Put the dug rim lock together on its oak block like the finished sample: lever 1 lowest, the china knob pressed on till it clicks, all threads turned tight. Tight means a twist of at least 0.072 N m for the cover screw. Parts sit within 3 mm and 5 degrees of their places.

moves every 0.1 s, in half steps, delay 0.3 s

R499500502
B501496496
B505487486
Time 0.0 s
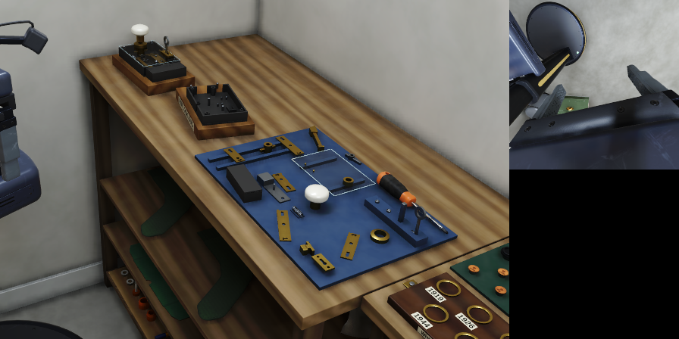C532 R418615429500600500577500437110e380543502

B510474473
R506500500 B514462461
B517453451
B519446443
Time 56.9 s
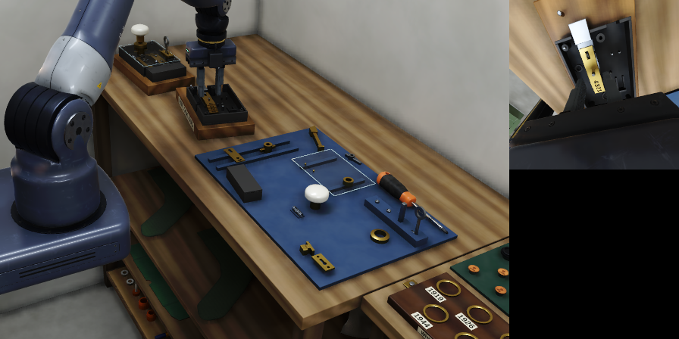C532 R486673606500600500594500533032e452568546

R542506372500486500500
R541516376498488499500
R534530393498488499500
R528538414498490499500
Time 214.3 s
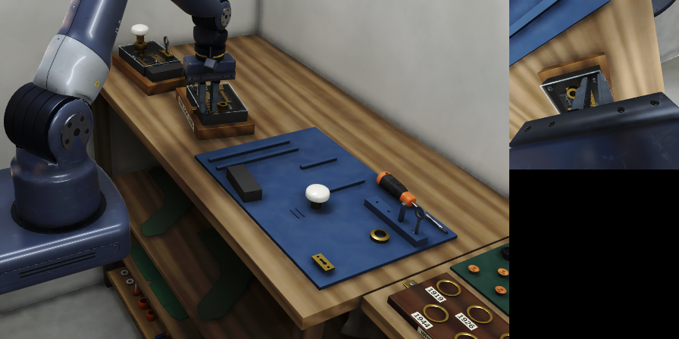C532 R485675588499600499406499467015e452560536

R501498496502422499500
R501498498500404500500
R501498498500406500500
R501498498500424500500
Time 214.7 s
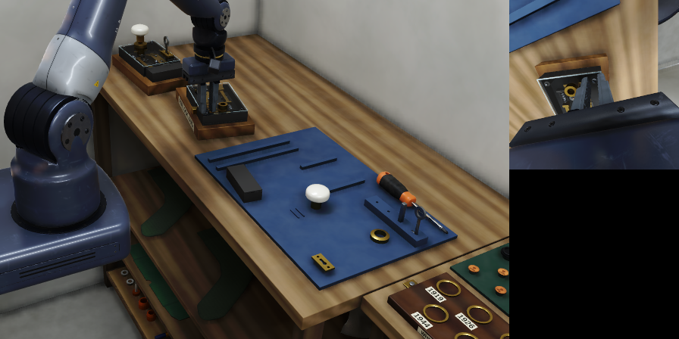C532 R485675588500600499414500449015e452560535

R499498498500454500500
R499500498500484500500
R501500498
R501498498
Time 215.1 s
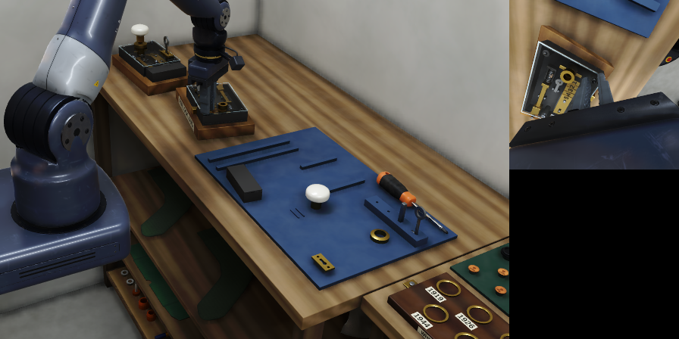C532 R485675588500600500464500407015e452560535

R501498498500502500485
R499498498502522501500
R499498498502548501500
R499498498500572500500
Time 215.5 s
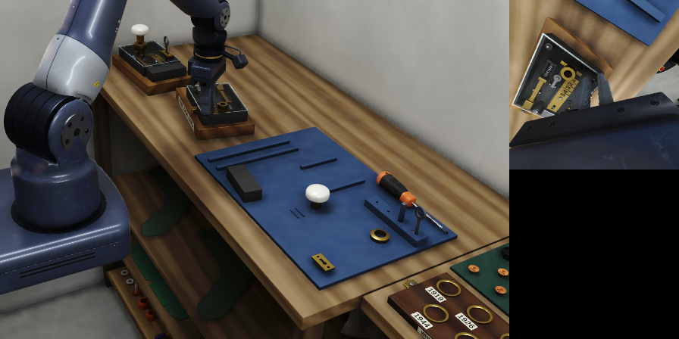C532 R485675588500600500470500404015e452560535

R501498498500592500500
R501498498500600500500
R501498498500602500500
R501498498500590500500
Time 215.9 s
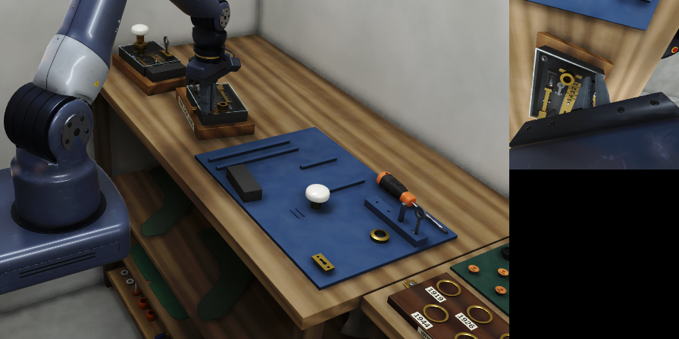C532 R485675588500600500441500419008e452560535

R501498498500572500500
R501498498500542500500
R501498498501516498500
hold
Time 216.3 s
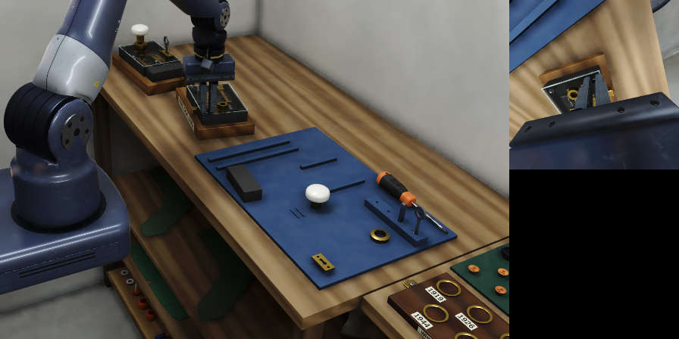C532 R485675588500600500402500479008e452560535

hold
R501498498500500500510
R501498498500500500506
hold
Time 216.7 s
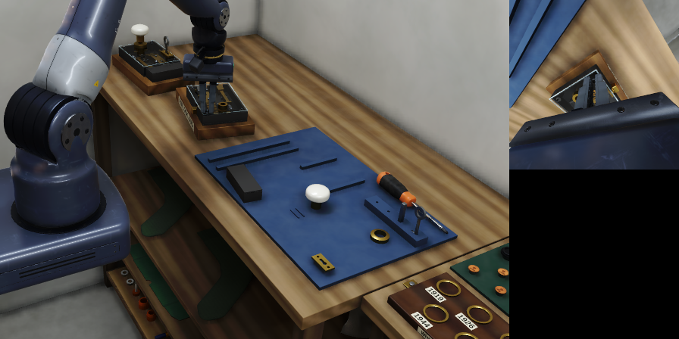C532 R485675588500600499400500499008e451560535

hold
hold
hold
R499488498
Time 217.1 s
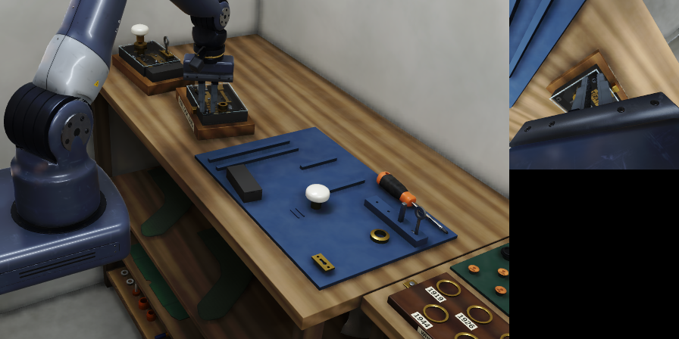C532 R485675588500600499400500499014e452560535

R501478496
R503476490502492501500
R507478479502482501540
R515486458500464500540
R523494436500444500540
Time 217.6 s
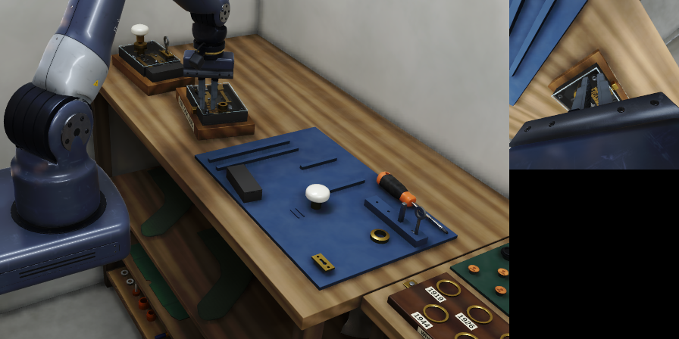C532 R485672588500600500400500498014e451559534

R530498417500426500540
R532498407500414500540
R536498402500408500540
R536500402500410500540
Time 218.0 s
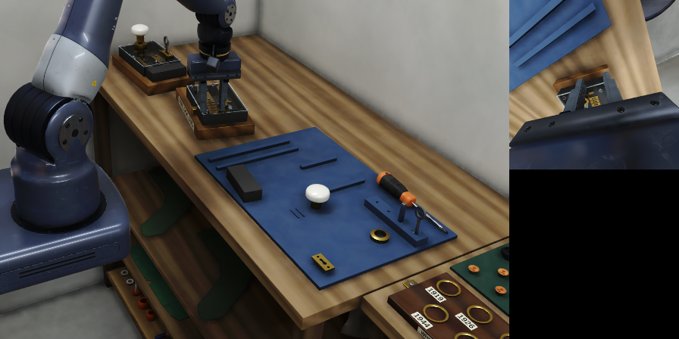C532 R489670578500600500406500465037e451556528

R536500400498408499540
R533502403498408499540
R534514401500408500533
R534526408500414500500
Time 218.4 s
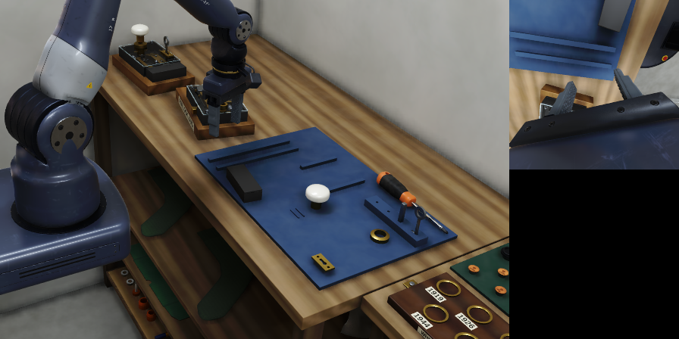C532 R496670556499600501449500414073e453551517

R529536419498424499500
R522538438499440498500
R512530462498464499500
R507516481498482499500
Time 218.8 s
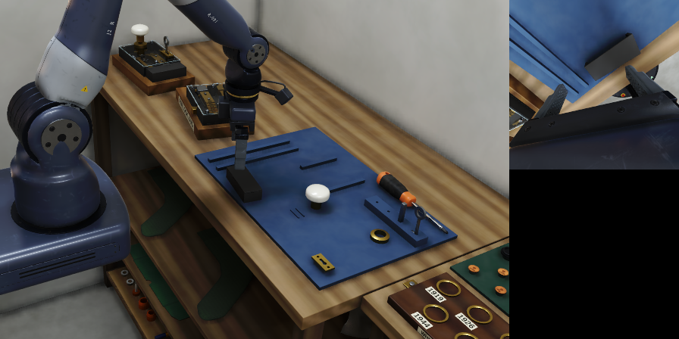C532 R503674536499600501513501401109e457550509

R502506492
R499502498500498500500
hold
hold
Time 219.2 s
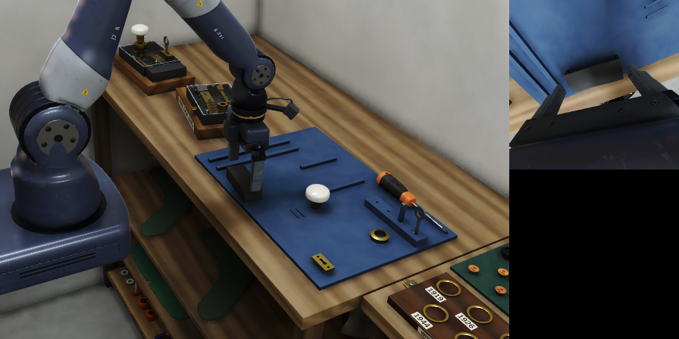C532 R506680528499600500537500407110e462552508

R501498498
hold
R500506500
R500518500
R500524500
R498520499
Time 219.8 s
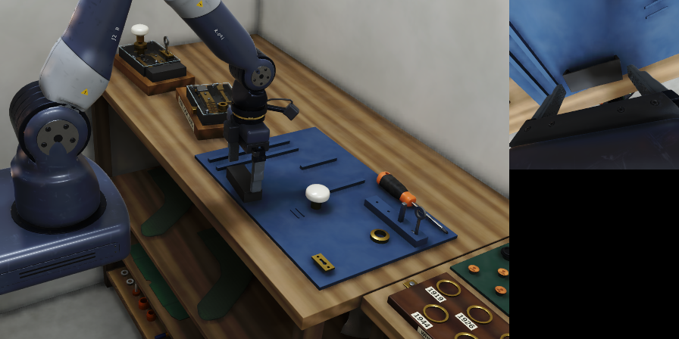C532 R506680528499600500537500407110e462553508

R498514499
R500510500
hold
R499502498
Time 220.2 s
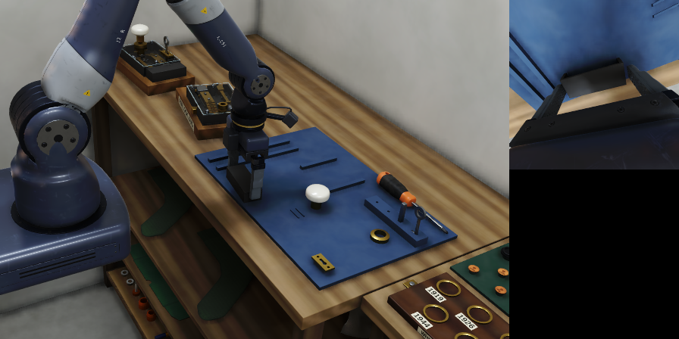C532 R506685529499600499537500407110e466555509

R499500498501500498460
R499498498500500500460
R500498500500500500460
R500500500500500500460
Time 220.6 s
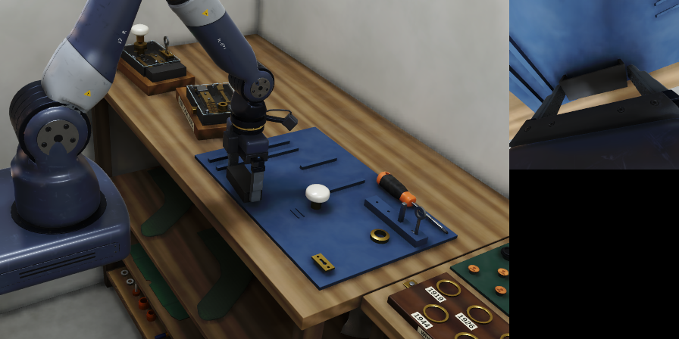C532 R506686529499600500537500407110e467555510

R500500500500500500490
R500500500500500500490
R501500498500500500490
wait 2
R498500499
